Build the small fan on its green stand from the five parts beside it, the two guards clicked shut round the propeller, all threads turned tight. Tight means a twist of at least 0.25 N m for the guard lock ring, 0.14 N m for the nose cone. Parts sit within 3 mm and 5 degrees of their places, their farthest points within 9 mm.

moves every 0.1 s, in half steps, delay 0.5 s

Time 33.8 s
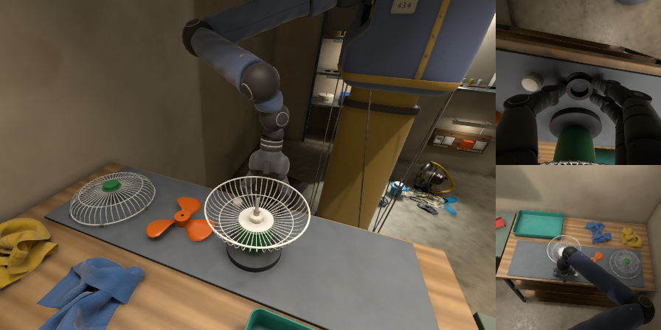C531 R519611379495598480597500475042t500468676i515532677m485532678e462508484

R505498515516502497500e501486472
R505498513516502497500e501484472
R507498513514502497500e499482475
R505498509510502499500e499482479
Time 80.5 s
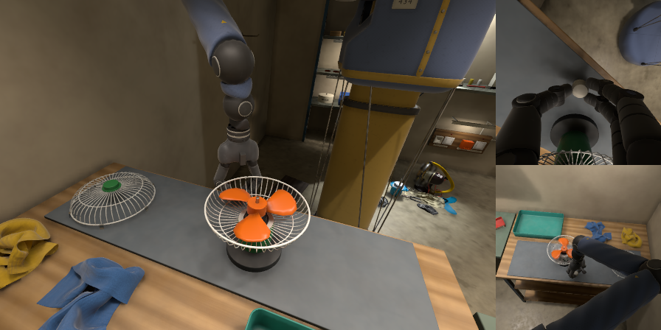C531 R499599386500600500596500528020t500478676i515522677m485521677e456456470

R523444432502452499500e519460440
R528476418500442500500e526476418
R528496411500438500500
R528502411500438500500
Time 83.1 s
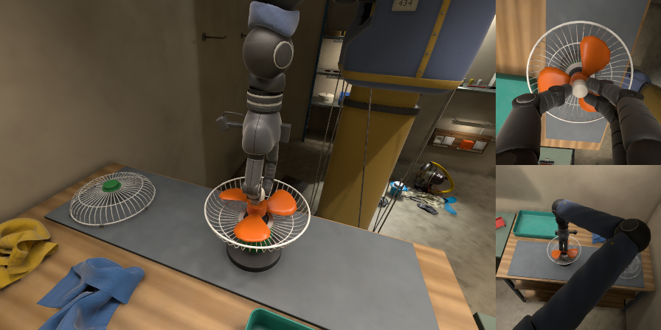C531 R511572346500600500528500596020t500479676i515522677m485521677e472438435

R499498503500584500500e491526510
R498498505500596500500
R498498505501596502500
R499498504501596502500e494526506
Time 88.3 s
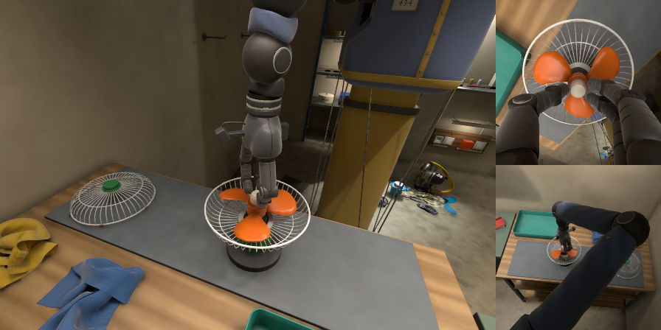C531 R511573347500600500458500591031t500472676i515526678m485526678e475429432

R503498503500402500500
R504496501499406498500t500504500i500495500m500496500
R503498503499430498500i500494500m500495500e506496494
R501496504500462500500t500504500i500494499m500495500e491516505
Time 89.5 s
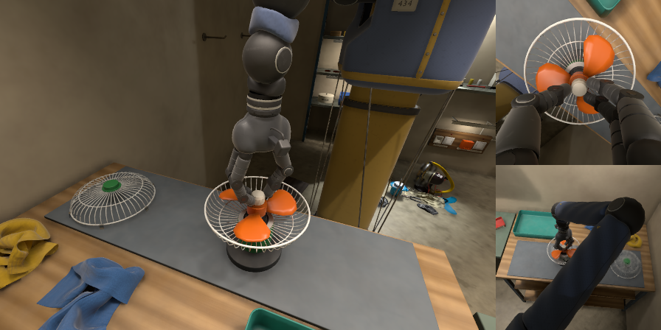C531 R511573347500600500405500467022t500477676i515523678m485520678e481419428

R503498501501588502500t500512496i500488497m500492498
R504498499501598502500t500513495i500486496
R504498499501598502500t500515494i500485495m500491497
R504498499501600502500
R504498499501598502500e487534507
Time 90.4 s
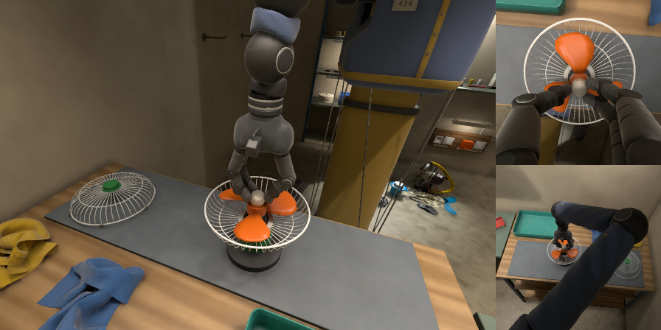C531 R512573347500600500414500552020t500478676i515521679m485518677e475431433

R500498500501598502500
R500498500501598502500e492526507
R500498500501600502500
R501498502501600502500
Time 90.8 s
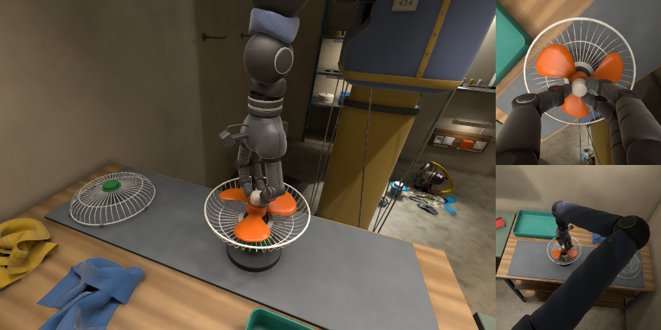C531 R512573346500600500473500596019t500478676i515522679m485518677e472437435

R501498502500598500500e494526506
R499498503500596500500
R501496502503598501500
R501498504503596501500
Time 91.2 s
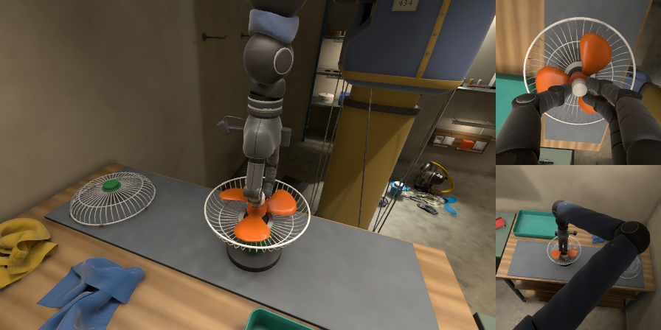C531 R511573346500600500546500589019t500478676i515522679m485518677e470442436

R501498504501596502500e497524503
R501496504501594502500
R501498504500594500500
R503498503500594500500
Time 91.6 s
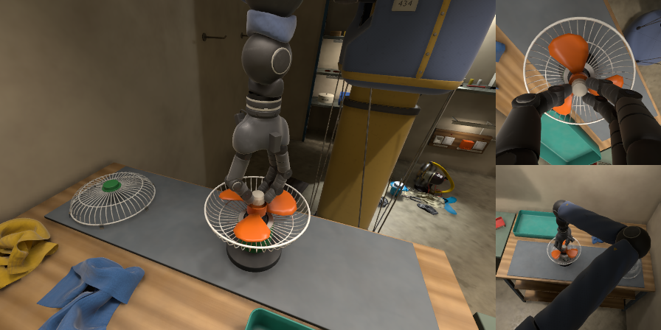C531 R511573346500600499594500534019t500478676i515522679m485518677e469448438

R503498503501594502500
R503498503501592502500e498514501
R505498502500592500500
R505498502500594500500
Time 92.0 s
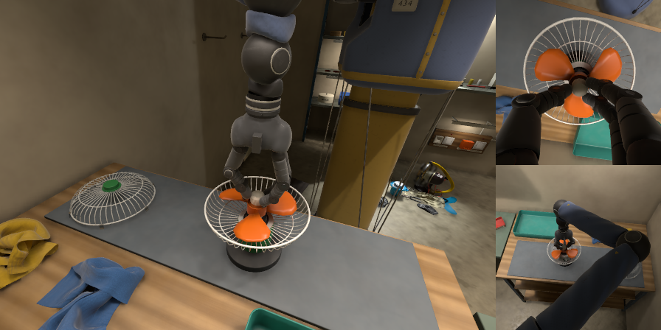C531 R510573346500600500592500462019t500478676i515522679m485518677e467453440

R505496502500594500500e497522503
R505498502500594500500
R507498502501592502500e499518504
R506498500501594502500
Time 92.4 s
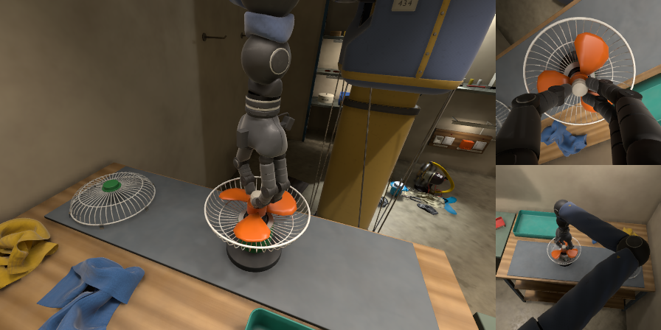C531 R510573347500600500545500411019t500478676i515521679m485518677e467457441

R506498500500586500500t500510496i500489496m500494498e500514500
R504498501500550500500t500503499i500497499m500498499
R504498501500518500500t500499500i500501500m500501500e501490497
Rt500498500i500502500m500502500
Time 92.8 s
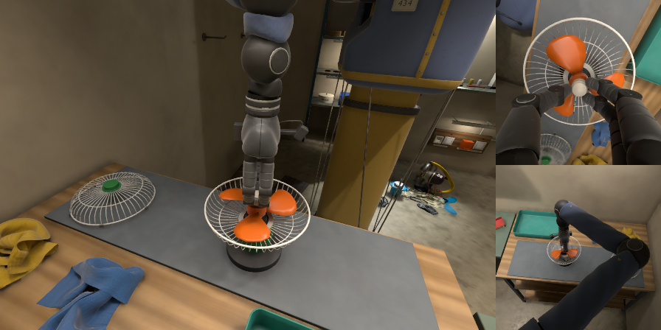C531 R510573347500600500474500403019t500478676i515522679m485518677e466461442

R504496501500492500500t500497500i500504500m500504500
R502498499500460500500e502484493
R502496499500428500500
R503496501500414500500t500501500i500502500m500502500e501482496
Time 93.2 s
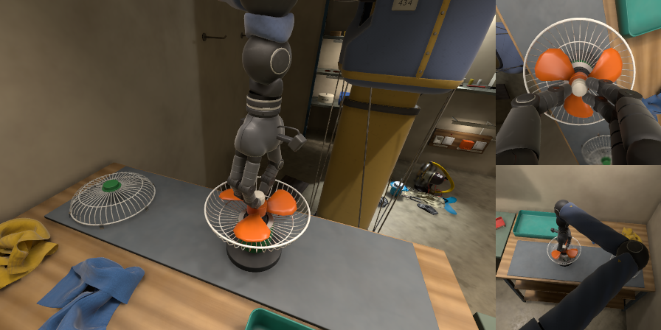C531 R511573347500600500431500427021t500477676i515522679m485518677e466461442

R501496502499408498500t500501500
R501496502499408498500e501480497
R500496500498408501500t500499500m500502500
R502498499498408501500i500499499
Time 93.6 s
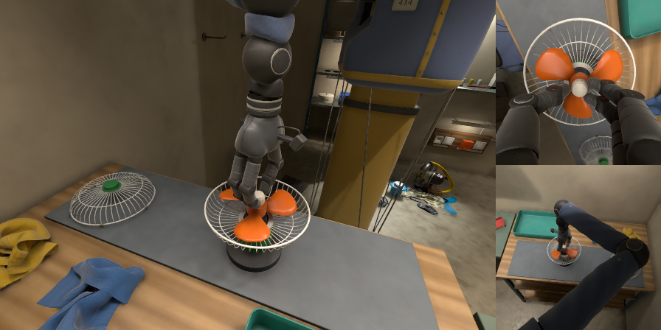C531 R511574347500600500447500415028t500474676i515526679m485522677e467457441

R502498499500406500500e502484495
R502496499500404500500m500501501
R504496499499404498500t500499501e504480494
R504498501499402498500
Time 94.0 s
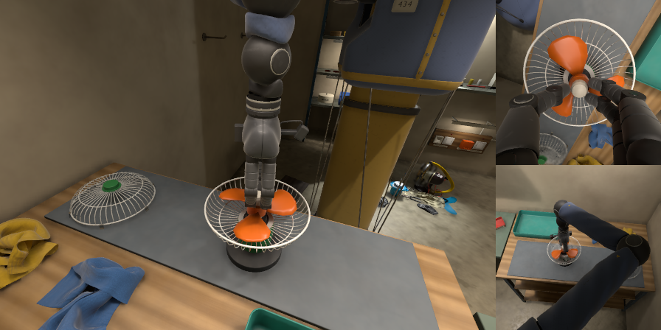C531 R510573347500600500514500401028t500474676i515527679m485524677e467453440

R503494501500404500500
R503496501500402500500e509476488
R503498501500406500500
R504496499498410501500e501498497
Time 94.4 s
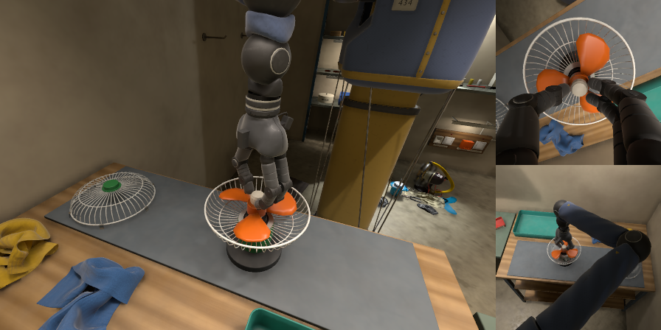C531 R510573347500600500577500436030t500474676i515526678m485526678e468448439

R504496501497414499500
R503498501499410498500
R503496501500406500500e512478485
R504496501500404500500
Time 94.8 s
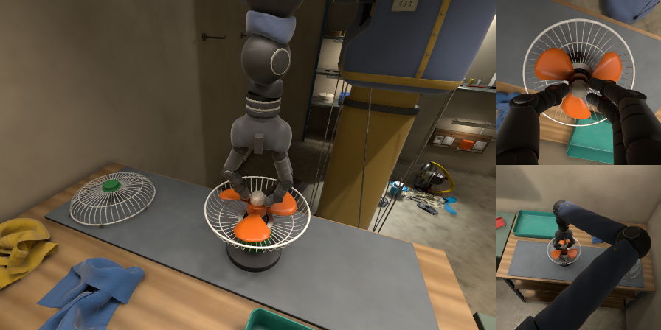C531 R510573346500600500600500505031t500473677i515526678m485526678e470443437

R506496500499402498500
R504496501497402499500e508476493
R503496503498404501500
R503496501500404500500
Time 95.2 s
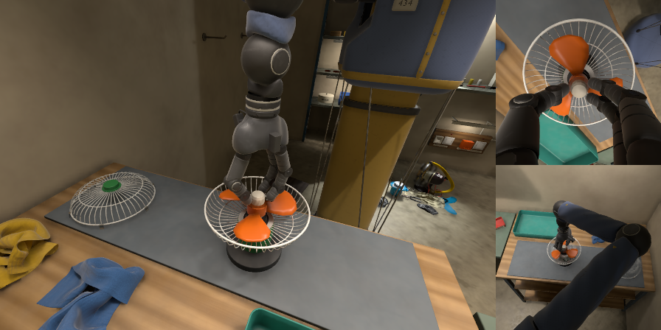C531 R510574346500600500574500567031t500473677i515526678m485526678e471440436

R504498501499402498500e515476484
R504498501499402498500
R503496503497404499500
R503496503497404499500
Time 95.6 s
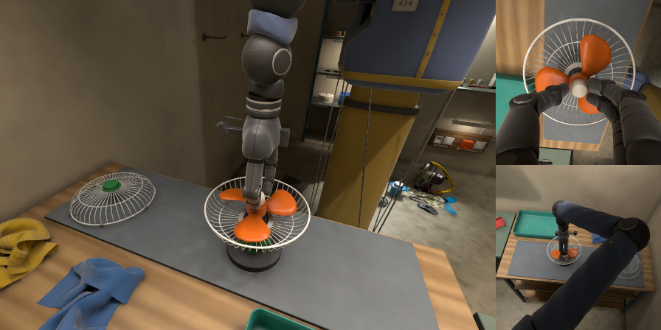C531 R511573346500600500509500600031t500473677i515526678m485526678e473434434

R503496503500404500500e516472486
R503496503500404500500
R503496501500404500500
R503498503499402498500e521472482
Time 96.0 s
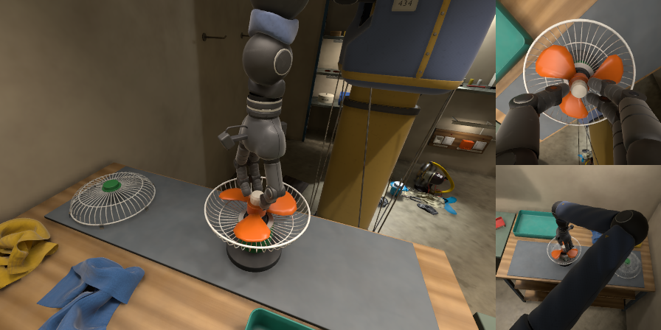C531 R511574346500600500439500579031t500473677i515526678m485526678e476428432

R503496501499418498500t500506500i500496501m500495500e513482489
R503494501498448501500e496510501
R501498504500474500500t500506500i500495500m500495500e487524507
Rt500500499i500494500m500495500
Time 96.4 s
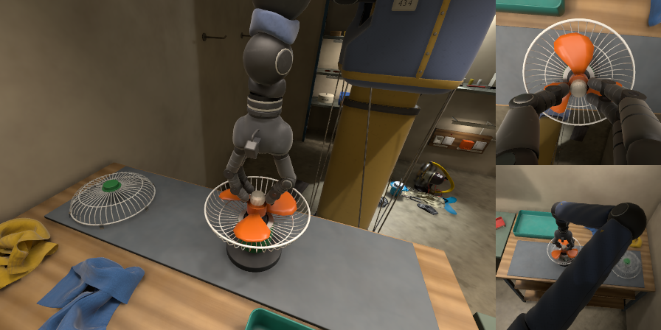C531 R511573347500600500401500517031t500473677i515526678m485526678e480421429

Rt500508497i500495498m500496498
Rt500514495i500492497m500492497
Rt500520492i500489495m500489495
R504496501500522500500t500519493m500489496e487528507
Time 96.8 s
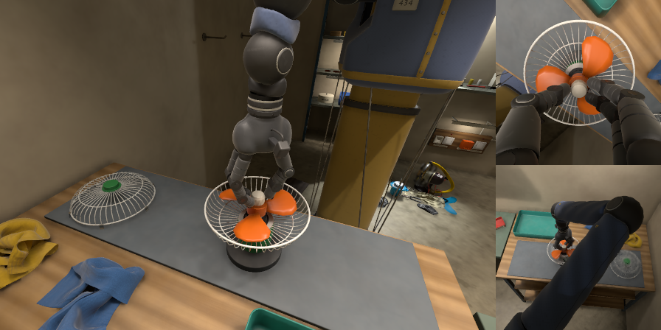C531 R511573347500600500406500466024t500476677i515523679m485522678e480420429

R502496499501562502500
R502496499501590502500i500488496m500488496
R502496499501600502500
R501496497499598503500
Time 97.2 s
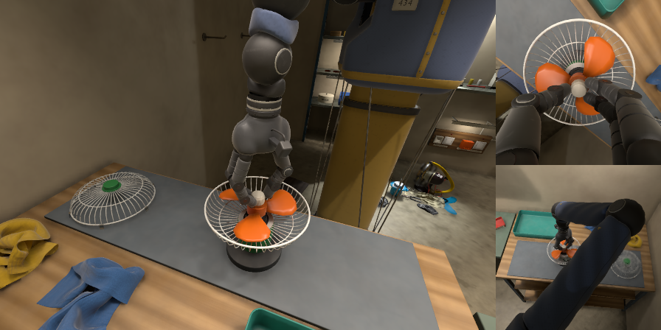C531 R511573347500600500407500464021t500477677i515520678m485520678e480420428

R499496498499600503500
R500496500501598502500e489530506
R499496498501598502500
R499498498501598502500
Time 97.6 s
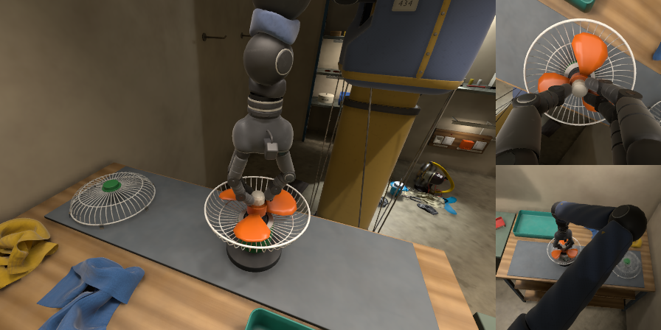C531 R511573347500600500401500513020t500478677i515521678m485520678e476428432

R500496500501600502500e490532508
R498496501501600502500
R498496501501598502500e492528507
R501496502501596502500
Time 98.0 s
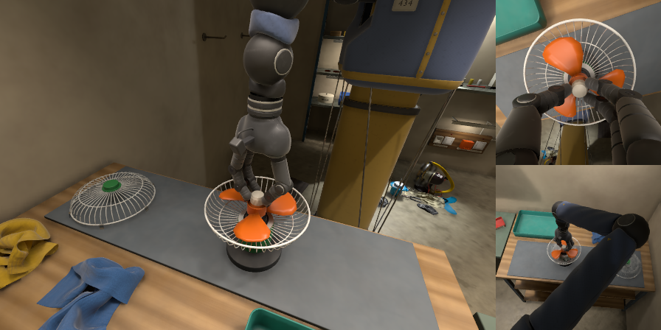C531 R511573346500600500437500578020t500478677i515521678m485520678e473435434

R501498502501594502500
R501498502501596502500e495522504
R501496504500594500500
R501496504500594500500
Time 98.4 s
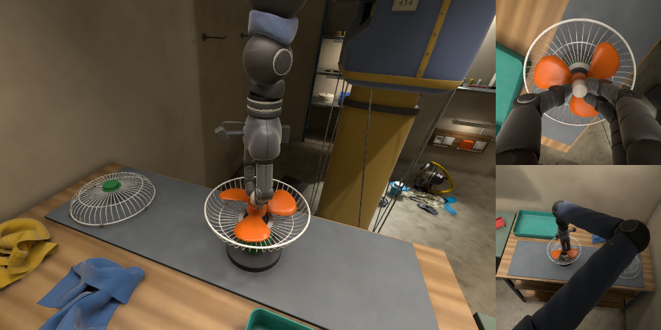C531 R511573346500600500508500600020t500478676i515521678m485521678e471441436

R501496504503594501500
R503498503503594501500e499522498
R503496503501594502500
R503496503501594502500
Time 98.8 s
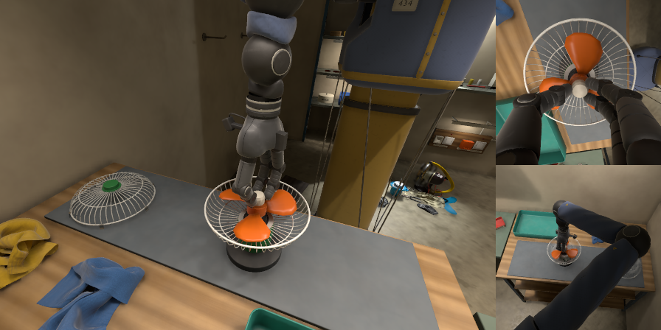C531 R510573346500600500573500568020t500478676i515521678m485521678e469446438

R503498503500596500500e498526505
R503498503500594500500
R505496502500594500500
R504496501501594502500e498522501
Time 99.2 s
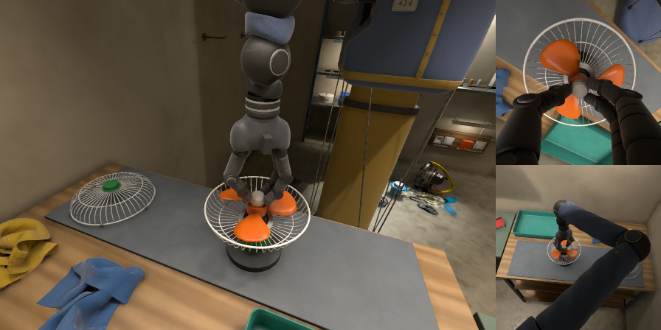C531 R510573346500600500600500503020t500478676i515521678m485521678e468451439

R504498501503592501500
R506496500500594500500e498518501
R504496501500596500500
R504498499500596500500
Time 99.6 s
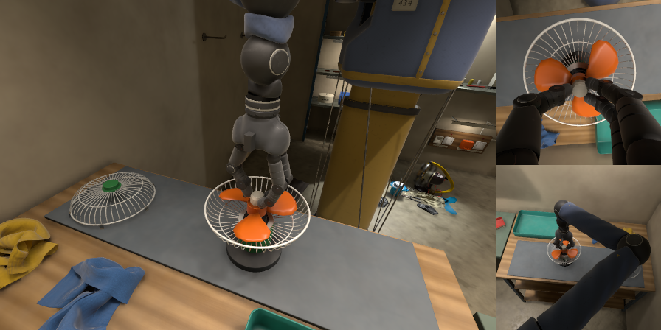C531 R510574347500600500577500436020t500478676i515521678m485521678e467456441

R504496499501594502500e501520497
R506496498501594502500
R506498498500592500500t500514494i500489496m500489496e500514500
R503496497500562500500t500506498i500496499m500495499
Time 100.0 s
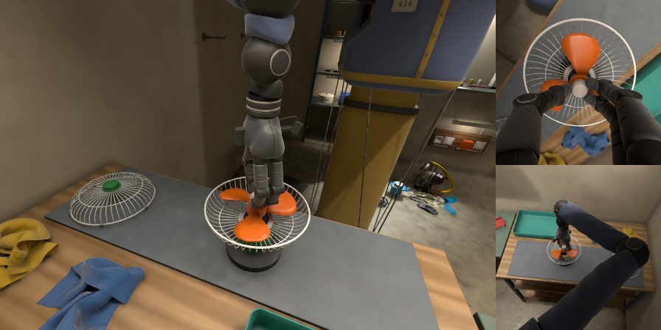C531 R511574347500600500515500401020t500478676i515521678m485521678e467460442

R504496499500526500500t500499500i500501500m500501500e501492497
Rt500499500i500502500m500502500
R504496499498498501500t500498500i500504500m500504500
R503498501498470501500t500498500i500504500m500504500
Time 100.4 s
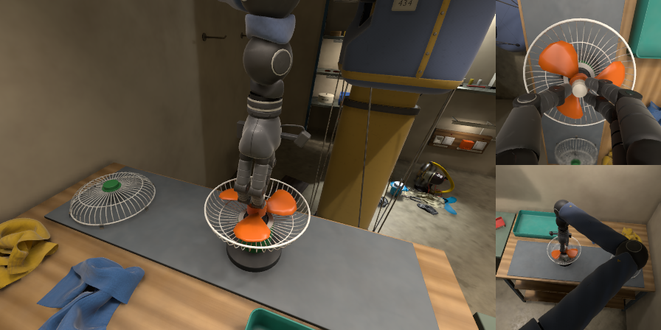C531 R511574347500600500445500416020t500478677i515521678m485521678e467463442

R501498502500434500500t500498499
R501496502500416500500i500502500
R503496501500412500500e503464490
R503496503500410500500
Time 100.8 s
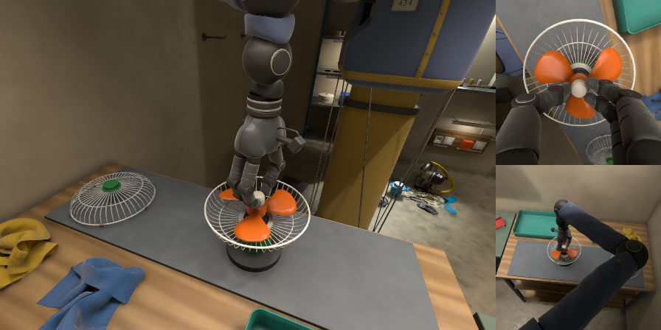C531 R511574347500600500430500429025t500475677i515522678m485522678e467462442

R501494502499408498500e504474494
R501498502499408498500
R500496500498406501500
R503498501500406500500e502484495
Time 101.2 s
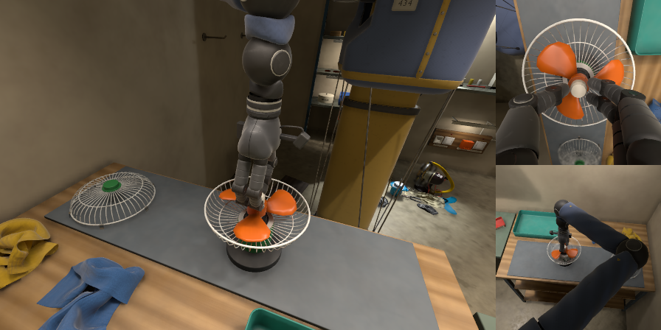C531 R511574347500600500472500404030t500473676i515526678m485525678e467458441

R502496499500406500500
R502496499499404498500e504480494
R503498501499404498500
R502496499498402501500e504478494
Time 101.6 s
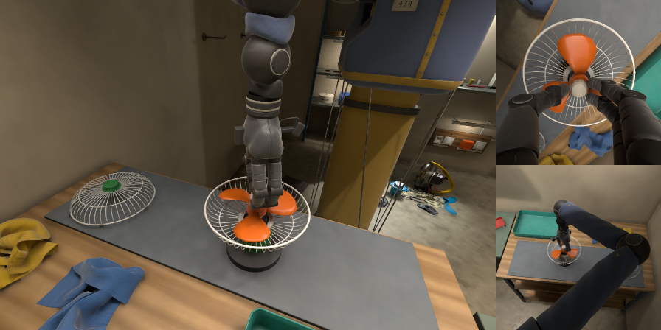C531 R511574347500600500541500409031t500473676i515526678m485526678e468453440

R504496501500406500500
R504496501500410500500
R502498499499412498500
R503498501499412498500
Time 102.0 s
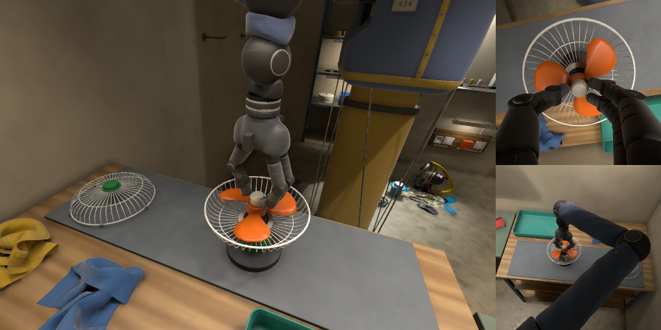C531 R510574347500600500592500460031t500473676i515526678m485526678e469448439

R503496501498408501500
R504496501498404501500
R506496500500404500500
R504496501500404500500e510478488
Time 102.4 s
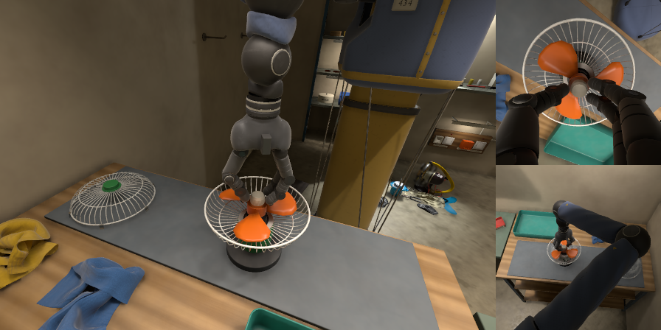C531 R511574346500600500595500530031t500473676i515526678m485526678e470443437

R504496501499402498500
R503496501499404498500
R503498503499404498500e511474490
R503496503497404499500
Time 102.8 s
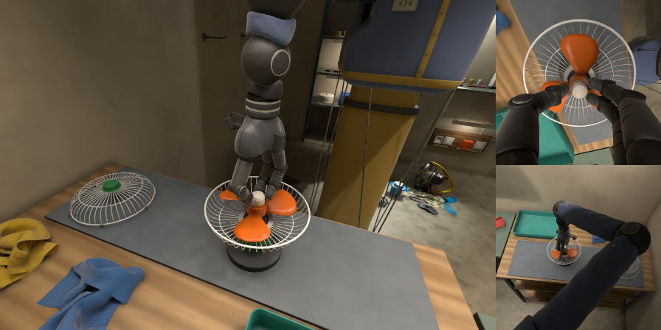C531 R511574346500600500552500585031t500473676i515526678m485526678e471440435

R504496501498404501500
R504496501500402500500e515476484
R503496503500402500500
R503496501499402498500e515472488
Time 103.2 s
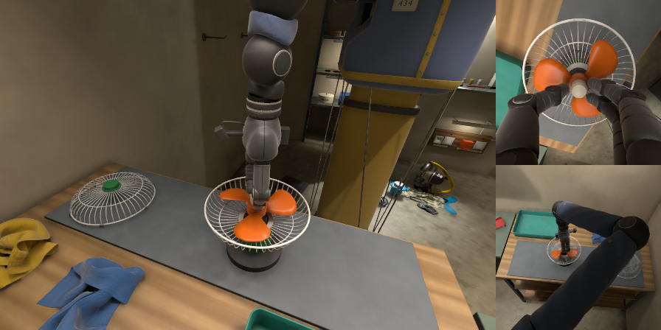C531 R511574346500600500481500598031t500473676i515526678m485526678e474433433

R503498503499404498500
R503496503499404498500
R503496503499410498500t500504500i500495500m500495500
R503496501498436501500e503498497
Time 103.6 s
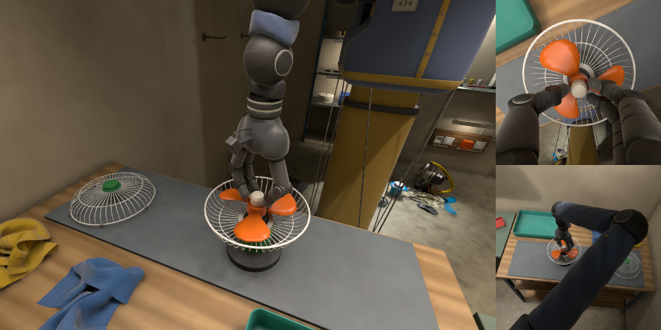C531 R511574346500600500419500559031t500473676i515526678m485526678e477427431

R503496501498464501500i500495500e491516505
R501498504500486500500t500498500i500495500m500495500
Rt500503499i500497499m500497499
R503498501500500500500t500511497i500494498m500494498
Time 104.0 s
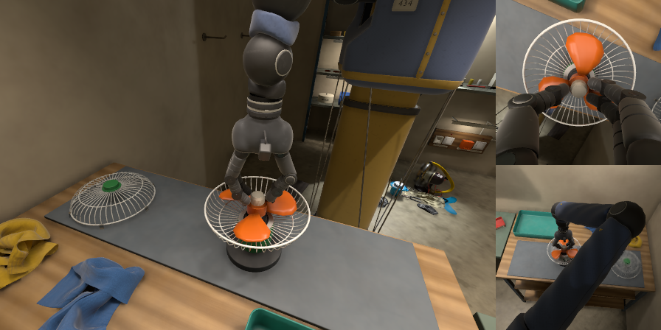C531 R511574347500600500401500490030t500473676i515526678m485525678e480421428

Rt500516494i500491496m500492496
R504496501500510500500t500512496i500493497m500494498e491524503
R504496499501546502500t500512496i500492497m500493498e474554516
R502496499501582502500t500512496i500490497m500491497
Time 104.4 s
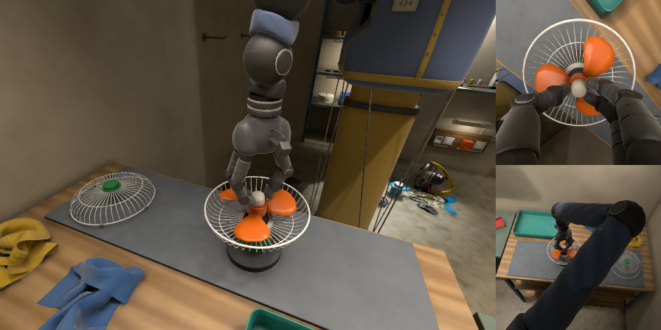C531 R511574347500600500406500465024t500474676i515521678m485520678e479422429

R500496500501598502500t500514495i500489496m500489496
R501496497501600502500t500516494i500488496m500489496
R501498497501600502500
R500496500501598502500e490530508
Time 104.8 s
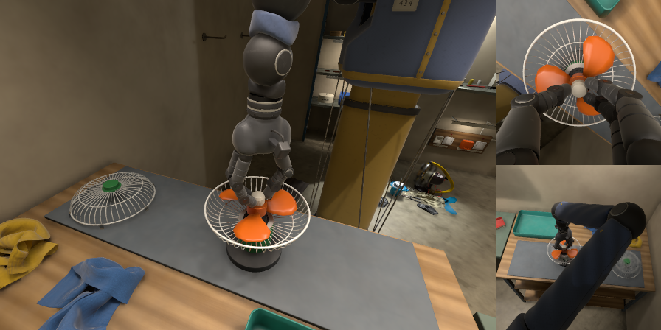C531 R511574347500600500402500480021t500477676i515521678m485520678e477427431

R500496500501600502500
R499498498501600502500
R498496501501598502500e493528505
R498496501501598502500
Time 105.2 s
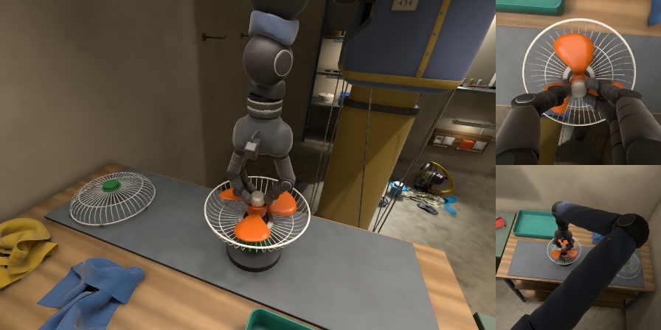C531 R511574346500600500415500552020t500477676i515520678m485519677e473435434

R498498501501596502500
R498496501501592502500e498516501
R499496503501588502500e501506497
R499496503501588502500
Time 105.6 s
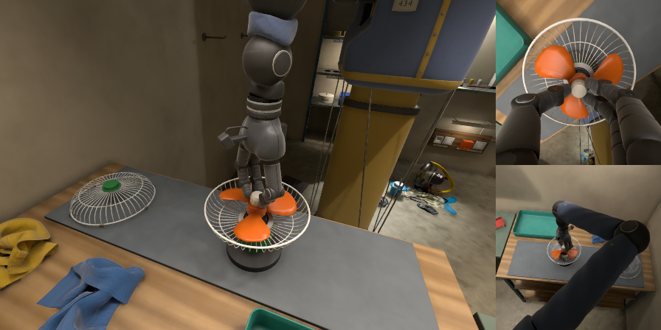C531 R511574346500600500473500596020t500477676i515520678m485520678e471441436

R499498503501592502500e494522506
R499498504501596502500
R499496504501594502500
R501496504503594501500e498524501
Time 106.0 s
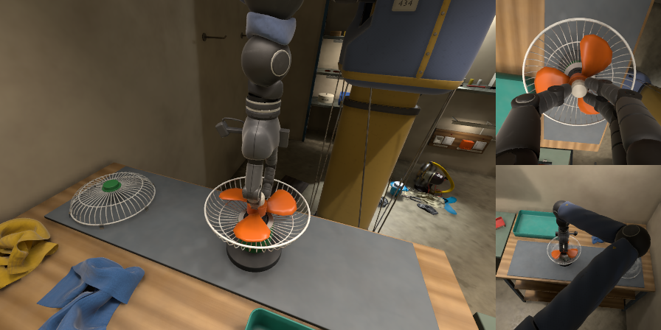C531 R511574346500600500542500591020t500477676i515520678m485520678e470444437

R501498504503596501500
R501498504501594502500
R503496503501596502500e494522506
R503498503500594500500
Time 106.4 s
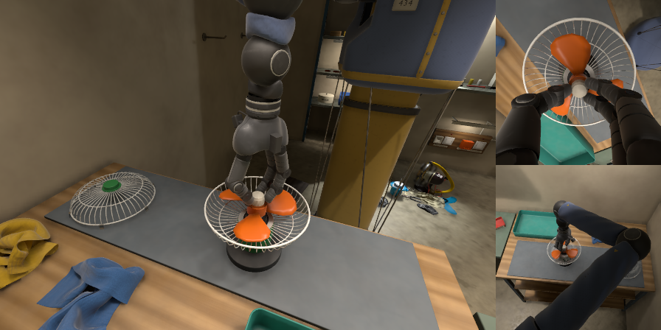C531 R510574346500600499591500541020t500478676i515520678m485520678e468449439

R503498503500594500500
R503496503503596501500
R505498502503594501500
R504498501501592502500
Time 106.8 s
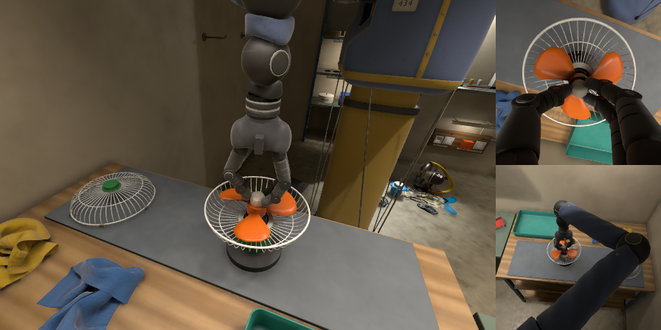C531 R510574347500600500595500470020t500478676i515520678m485520678e467454440

R504496501501594502500
R504496501500594500500e500504500
R504498501500594500500
R504498501501594502500
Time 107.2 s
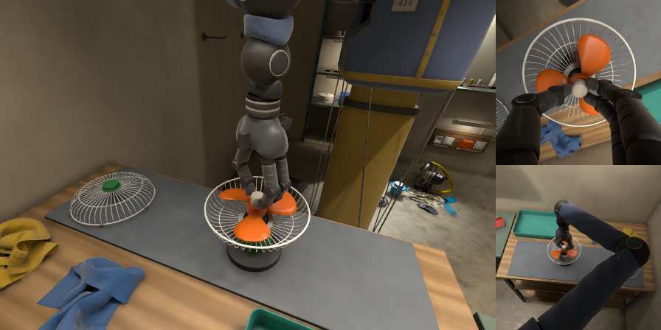C531 R510574347500600500551500414020t500478676i515520678m485520678e467459441

R504496499501594502500e501520497
R504496499500586500500t500510497i500491497m500492498
R504496499500550500500t500503499i500497499m500498499e501502497
R504498499500516500500t500499500i500501500m500501500
